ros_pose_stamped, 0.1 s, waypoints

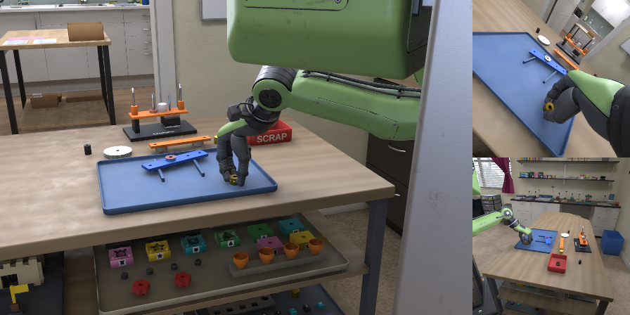R 339 -277 879, 0 0 -100, 91 -41 0, 15, tips 14 29 125, 25 59 126, 6 59 126, -10 40 66. Base. Camera -135 445 1245, 51 -78 -36, -84 -54 -1
pose: {position: {x: 0.3390, y: -0.2775, z: 0.8792}, orientation: {x: -0.840, y: -0.543, z: -0.001, w: 0.001}}
gripper: {position: 0.0151}
thumb: {thumb_x: 0.0144, thumb_y: 0.0286, thumb_z: 0.1251}
index: {index_x: 0.0246, index_y: 0.0585, index_z: 0.1258}
middle: {middle_x: 0.0060, middle_y: 0.0588, middle_z: 0.1259}
ring: {ring_x: -0.0099, ring_y: 0.0402, ring_z: 0.0659}
base: {forward: 0.0000, left: 0.0000, turn_left: 0.000}

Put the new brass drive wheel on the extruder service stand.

pose: {position: {x: 0.3397, y: -0.2791, z: 0.8778}, orientation: {x: -0.843, y: -0.538, z: -0.001, w: 0.000}}
gripper: {position: 0.0001}
thumb: {thumb_x: 0.0159, thumb_y: 0.0416, thumb_z: 0.1215}
index: {index_x: 0.0229, index_y: 0.0542, index_z: 0.1243}
middle: {middle_x: 0.0060, middle_y: 0.0549, middle_z: 0.1234}
ring: {ring_x: -0.0099, ring_y: 0.0402, ring_z: 0.0634}
base: {forward: 0.0001, left: 0.0000, turn_left: 0.000}
